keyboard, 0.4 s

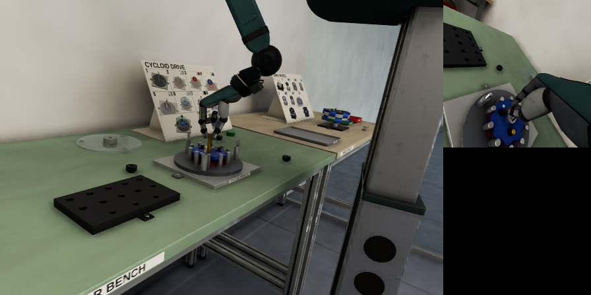R -8 192 795, -2 100 1, -99 -2 17, 0, tips 15 38 124, 16 57 125, 7 45 63. Base. Camera 297, 3 27 96, 99 -12 0

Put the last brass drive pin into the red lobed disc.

> f3
